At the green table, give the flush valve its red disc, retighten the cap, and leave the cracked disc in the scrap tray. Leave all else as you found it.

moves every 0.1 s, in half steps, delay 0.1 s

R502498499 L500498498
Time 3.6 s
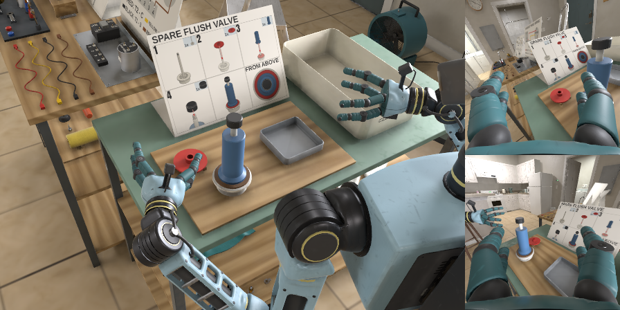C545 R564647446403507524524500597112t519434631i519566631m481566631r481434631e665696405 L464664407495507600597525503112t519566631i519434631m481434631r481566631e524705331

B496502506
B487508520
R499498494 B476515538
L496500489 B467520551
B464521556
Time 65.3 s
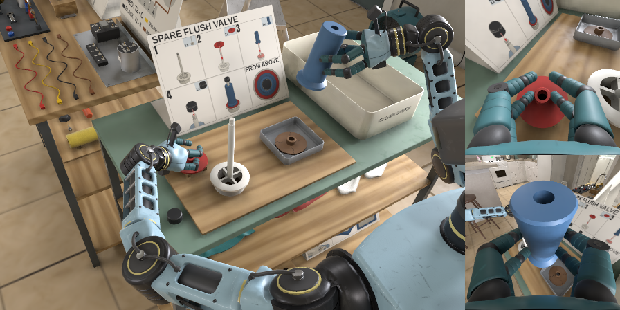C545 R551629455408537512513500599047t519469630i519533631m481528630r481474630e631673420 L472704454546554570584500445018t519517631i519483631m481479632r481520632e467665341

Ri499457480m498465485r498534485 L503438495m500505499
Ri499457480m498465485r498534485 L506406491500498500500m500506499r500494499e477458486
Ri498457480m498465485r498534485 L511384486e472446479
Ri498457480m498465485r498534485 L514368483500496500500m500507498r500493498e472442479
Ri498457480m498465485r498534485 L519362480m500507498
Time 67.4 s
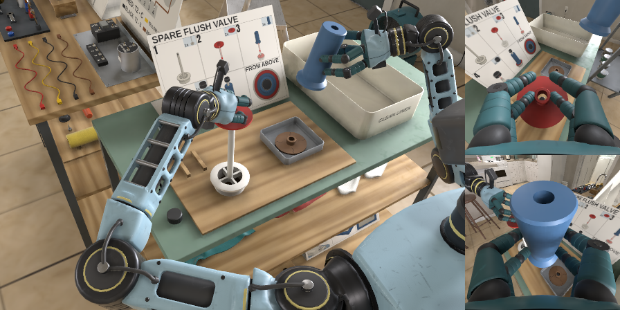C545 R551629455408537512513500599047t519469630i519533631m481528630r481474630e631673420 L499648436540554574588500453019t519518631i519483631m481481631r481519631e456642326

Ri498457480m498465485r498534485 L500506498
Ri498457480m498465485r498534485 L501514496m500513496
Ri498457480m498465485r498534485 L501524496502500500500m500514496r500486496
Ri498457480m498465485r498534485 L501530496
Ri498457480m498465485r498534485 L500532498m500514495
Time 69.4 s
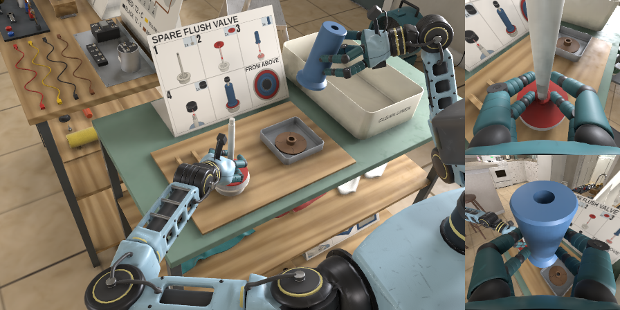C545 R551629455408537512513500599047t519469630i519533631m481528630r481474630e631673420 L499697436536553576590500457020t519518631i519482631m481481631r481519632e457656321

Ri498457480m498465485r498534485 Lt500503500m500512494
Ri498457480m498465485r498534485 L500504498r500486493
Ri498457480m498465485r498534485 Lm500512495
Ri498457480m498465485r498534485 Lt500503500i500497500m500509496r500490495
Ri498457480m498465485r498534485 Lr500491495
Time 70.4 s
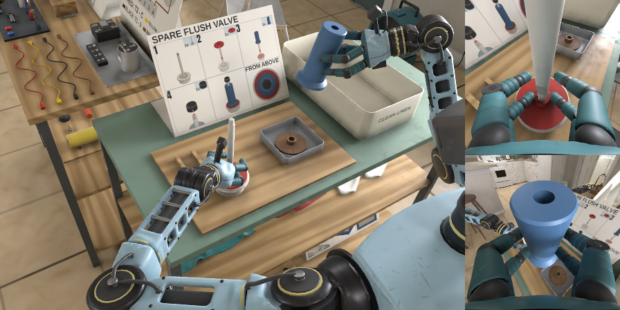C545 R551629455408537512513500599047t519469630i519533631m481528630r481474630e631673420 L499699436536553576590500457034t519525631i519475631m481480629r481520629e458657322

Ri498457480m498465485r498534485 Lm500500499r500499500
Ri498457480m498465485r498534485 Lm500499500r500501500
Ri498457480m498465485r498534485 Lr500502500
Ri498457480m498465485r498534485 Lm500498501r500503501
Ri498457480m498465485r498534485 Lm500497501r500504501
Ri498457480m498465485r498534485 Lm500496501r500505501
Ri498457480m498465485r498534485 Lr500504501
Ri498457480m498465485r498534485 L500498498m500497501
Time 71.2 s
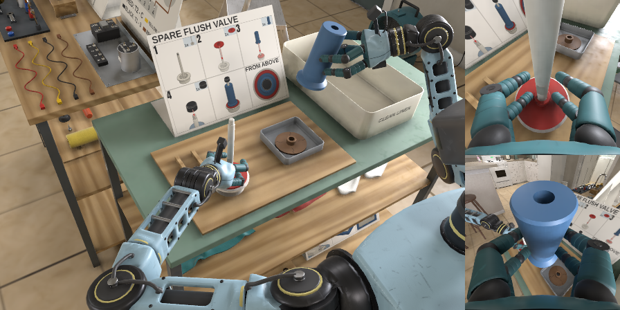C545 R551629455408537512513500599047t519469630i519533631m481528630r481473630e631673420 L499699436536553576590500457037t519527631i519474631m481476630r481524630e458657322

Ri498457480m498465485r498534485
Ri498457480m498465485r498534485
R491500494i498457480m498465485r498534485 L498494489t500501500i500499500m500499500r500501500
R473502485500498498500i498457480m498465485r498534485 L490484473m500499500
R444506475499498494500i498457480m498465485r498534485 L481476457496498501500t500502500i500498500m500498500r500502500
R415510461500496490500i498457480m498465485r498534485e449484507 L474472447490494500500i500498500
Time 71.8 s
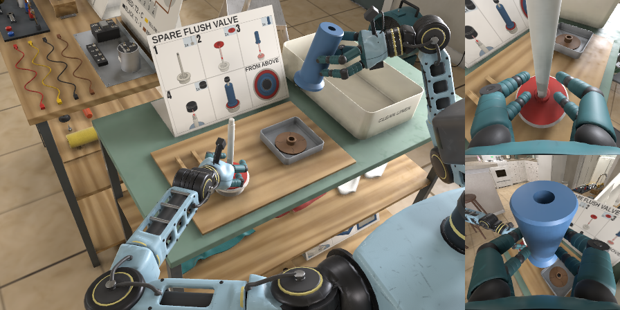C545 R549629454408537511512500599047t519469630i519533631m481528630r481474630e631673420 L498698434536554576590500457038t519527631i519473631m481473631r481527631e457656320

R392514454501496486500i498457480m498465485r498534485e433478505 L469476448482488498500t500502500i500498500m500498500r500502500
R377514446501494486500i498457480m498465485r498534485e423472503 L469486458472482496500i500498500
R371514445499494485500i498457480m498465485r498534485e418468499 L470494468466476496500r500502500
R369516445499494485500i498457480m498465485r498534485e417464497 L474500478462474497500m500499500
R373518446499494485500i498457480m498465485r498534485e415462492 L477504484461470499500t500501500i500499500m500499500
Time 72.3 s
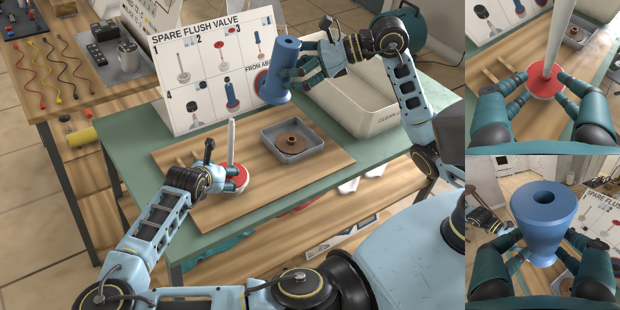C545 R525633445412546508508499600047t519469630i519533631m481528630r481474630e618668420 L491695425529565570594492468042t519529631i519471631m481471631r481529631e456651313

R375518446501494486500i498457480m498465485r498534485e417460487 L480506489461468499500e500488533
R396522453501494488500i498457480m498465485r498534485e432468484 L479506491463466502500i500499500m500499500r500501500
R426530466i498457480m498465485r498534485e453488483 L478508489463466502500
R460530478i498457480m498465485r498534485 L478508489463466502500t500501500i500499500m500499500
R484518490i498457480m498465486r498534486 L475508486463466500500
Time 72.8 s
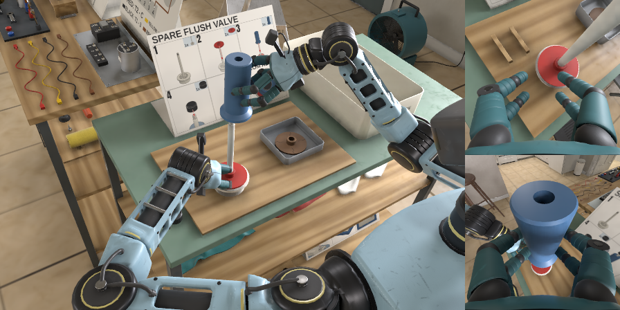C545 R503638435416554504504499600047t519469630i519533631m481528630r481474630e602661418 L486697422515582555599486494044t519530631i519470631m481470631r481530631e456649318

R495506495500500500500i498457480m498465486r498534486 L473508483463466500500i500499500m500499500r500501500
Ri498457480m498465486r498534486 L468508480465464500500
Ri498457480m498465485r498534485 L464508477465464502500t500501500i500499500m500499500r500502500
Ri498457480m498465485r498534485 L461508474463466502500i500499500m500499500
Ri498457480m498465485r498534485 L457508472463466500500t500501500i500498500m500498500
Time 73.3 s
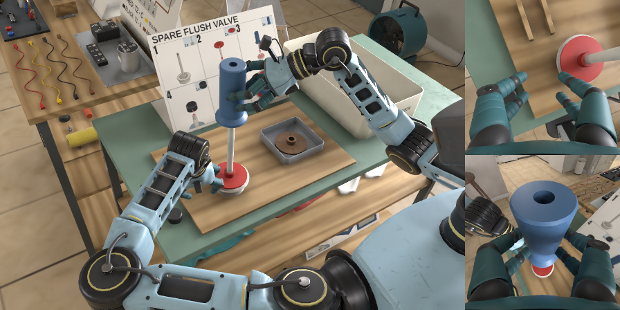C545 R501640435416554504504499600047t519469630i519533631m481528630r481473630e601662417 L479699418504594535597487522046t519531631i519469631m481469631r481531631e456648324

Ri498457480m498465486r498534486 L454508469463466500500t500501500
Ri498457480m498465486r498534486 L451508466463468500500t500501500r500501500
Ri498457480m498465486r498534486 L449508465463468500500
Ri498457480m498465486r498535486 L454506467467472500500
Ri498457480m498465486r498535486 L463504473475478500500
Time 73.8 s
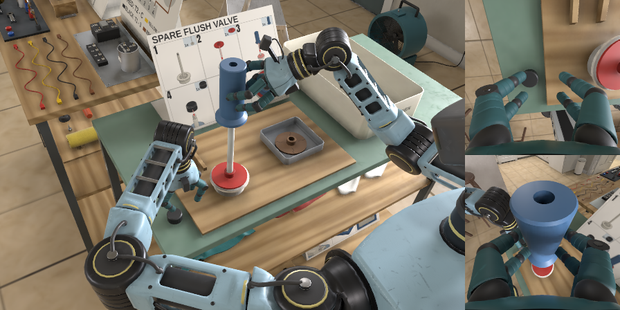C545 R501640435416554504504499600047t519469630i519533631m481527630r481473630e601662417 L468702411500600510588495547049t519532631i519468631m481468631r481532631e457647329

Ri498457480m498465486r498535486 L478502480484486500500
R504498499i498457480m498465485r498535485
Ri498457480m498465485r498535485
Ri498457480m498465485r498535485 L500498498
Ri498457480m498465485r498535485
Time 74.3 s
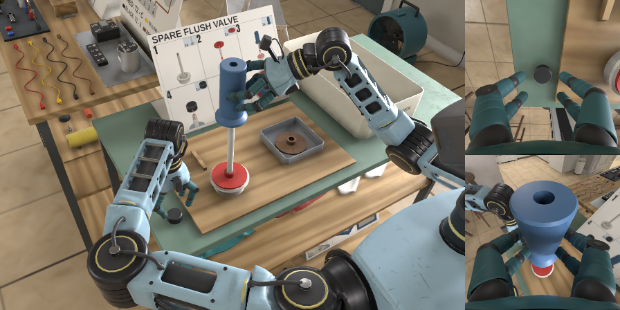C545 R501640435416554504504499600047t519469630i519533631m481527631r481473631e601662417 L464702408500600500584500554049t519532631i519468631m481468631r481532631e458646331

Ri498457480m498465485r498535485
R502500499i498457480m498465485r498535485 L502500499t500499500i500501500m500501500r500499500
R504506499i498457480m498465485r498535485 L502516499t500496499i500506499m500506499r500494499
R504516499i498457480m498465485r498535485 L502532499t500496500i500504500m500504500r500496500
R504526499500500498500i498457480m498465485r498535485 L502544499t500493499i500511499m500511499r500490499
R502532499i498457480m498465485r498535485 L502548499t500496501i500503501m500503501r500497501
R502532499i498457480m498465485r498535485 L502546499t500493499i500510498m500510498r500490498
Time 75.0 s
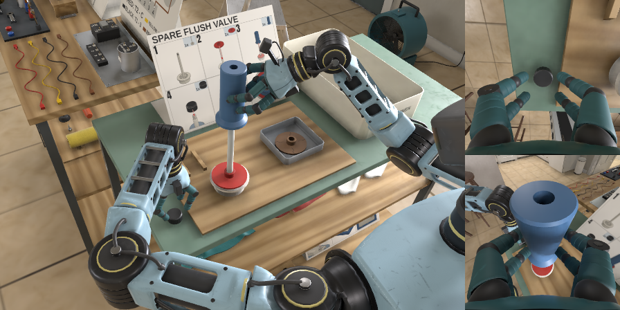C545 R501642435416555504504499600047t519469630i519533631m481527631r481473631e602663417 L464706408500600500584500554040t519528631i519473630m481473630r481528630e458648331

R502532499i498457480m498465485r498535485 L502540499t500498501i500501501m500501501r500499501
R504528499i498457480m498465485r498535485 L502530499t500496499i500506499m500506499r500494499
R504524499i498457480m498465485r498535485 L502518499t500498500i500500501m500500501r500500501
R504520499i498457480m498465485r498535485 Lt500495499i500507499m500507499r500493499
R503518497t500526492i498457480m498465485r498535485 L502502499t500497501i500502501m500502501r500498501
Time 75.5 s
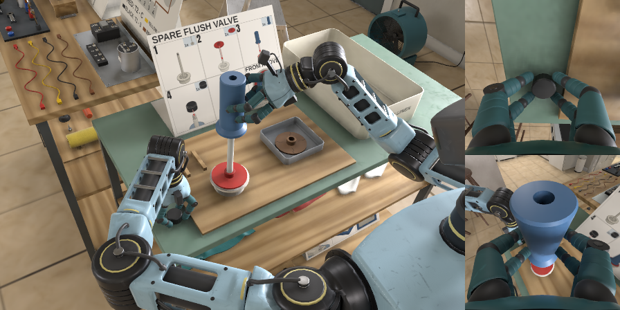C545 R501649435417555504504499600047t519469630i519533631m481527631r481473631e604667416 L464714408500600500584500554026t519522630i519480630m481480630r481521630e459650332

R503518497i498457480m498465485r498535485 Lt500497499i500507498m500507498r500494498
R502516499i498457480m498465485r498535485 Lt500491497i500515495m500515495r500485495
R502512499i498457480m498465485r498535485 Lt500489496i500518493m500518493r500482493
Ri498457480m498465485r498535485 Lt500492497i500513495m500513495r500486495
R504500499i498457480m498465485r498535485 Lt500495498i500510496m500508496r500490496
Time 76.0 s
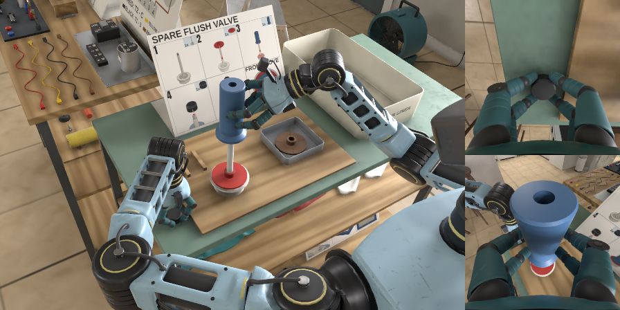C545 R501653435417555504504499600047t520469630i519533631m481527631r481473631e605669416 L464715408500600500584500554015t519516629i519486629m481487629r481516629e459651332

Ri498457480m498465485r498535485 Lt499494498i500511495m500510496r500488495
Ri498457480m498465485r498535485 Lt499488495i500520490m500518491r500479490
Ri498457480m498465485r498535485 Lt499485494i500524488m500523489r500475488
Ri498457480m498465485r498535485 Li500524488m500523488r500475487
Ri498457480m498465485r498535485 Li500524487
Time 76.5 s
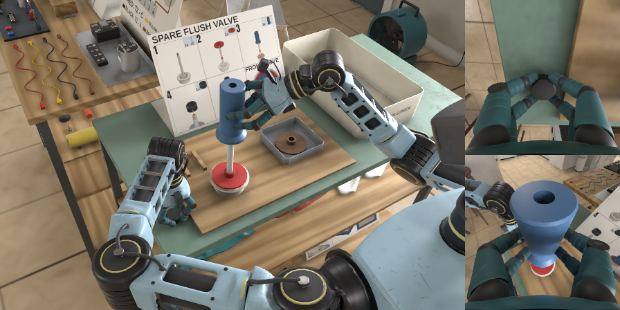C545 R501653435417555504504499600047t520469630i519533631m481527631r481473631e605670416 L464715408500600500584500554014t519516629i519486629m481487629r481515629e459651332

Ri498457480m498465485r498535485
Ri498457480m498465486r498535485 Li500523488r500476488
Ri498457480m498465486r498535485
Ri498457480m498465486r498535485
R502510499i498457480m498465485r498535485 Lt500487495m500522489
R502530499i498457480m498465485r498535485e503522488
R502554499i498457480m498465485r498535485
R504578499i498457480m498465485r498535485
R504594499i498457480m498465485r498535485 L502488499
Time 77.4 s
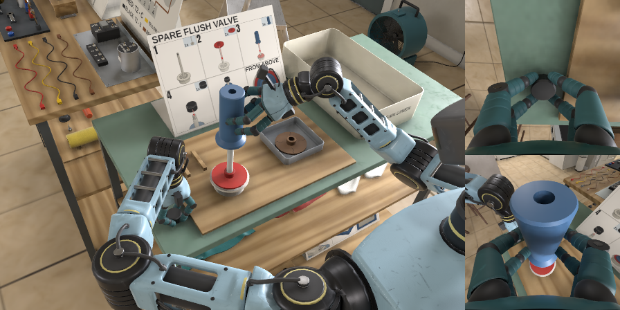C545 R501658435417555504504499600047t520469630i519533631m481527631r481473631e606672414 L464715408500600500584500554013t519515629i519486629m481487629r481515629e459651332

R504602499i498457480m498465485r498535485 L504468501i500522489m500521490r500477489
R503602497i498457480m498465485r498535485e525550471 L505446503500492500500
R505600497i499457480m498465485r498535485e521546470 L510430509500480500500
R503588497i499457480m498465485r498535485 L513424515500468500500
R502568499i499457480m498465485r498535485 L516426520500460502500
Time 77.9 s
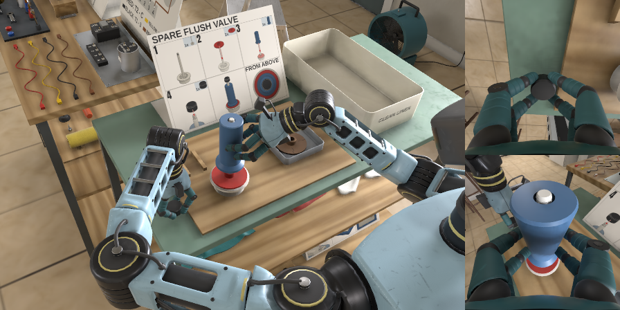C545 R501681435417555504504499600047t520469630i519533631m481527631r481473631e612684408 L465705409500600500579500561013t519515629i519486629m481487629r481515629e458648333

R502548499t499525492i499459481m498467486r498533486 L517430523498454500500
R504532499t499524493i499460482m498468487r498532487 L519434523498452500500
R504520499t499519495i498467487m498475492r498525491 L519436523500452500500t499488496i500521490m500520490
Rt500515497i498472491m498481495r498519494 L519436523500452502500
R502502499t500508499i499485497m499490498r499510498 L519438523500452500500
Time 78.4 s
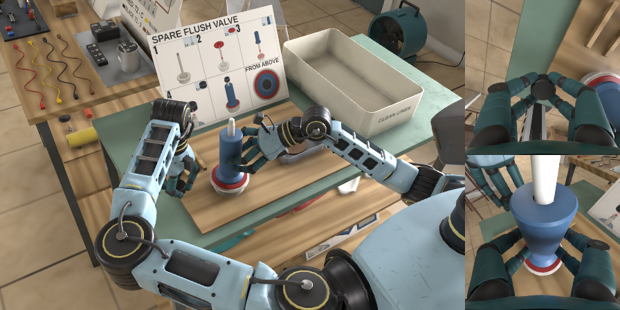C545 R501688435417555504504499600048t519469630i519533631m481528631r481473631e614686407 L468692414500600500557500582014t519516629i519486629m481487629r481515629e460644337

R502500499t500501500i500499500m500499500r500501500 L519438523500452500500
Rt500498500i500502500m500502500r500498500 L521440523500452500500t499489495m501519490r501478489
Rt500497500i500503500m500503500r500497500 L521440523500450500500
Rt500499500i500501500m500501500r500499500 L522442522500450500500i501520491m501518491r501479490
Rt500497500i500503500m500503500r500497500 L522442522500452502500
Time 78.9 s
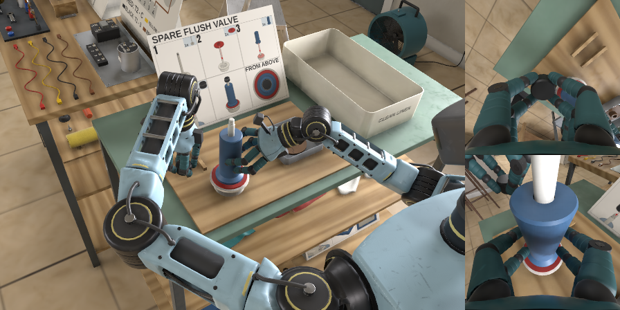C545 R501689435417555504504499600054t520466630i519536631m481531631r481470631e614686406 L471680419500600500525500597014t519516629i519486629m481487629r481515629e462640344

R502498499499500504500t500495500i500504500m500507500r500492500 L522444522500452502500t499488495i501521490m501520490r501478489
R502498499500500508500t499495501i500503500m500507500 L522444522500452500500
R500500498500500516500t499495501i500504500m500508500r500491500 L522446520500452500500e522468530
R498502500502500527500 L524448520500452500500e523460526
R496504499502500537500t500499500i500501500m500503500r500497500 L524448520500452502500e525456524
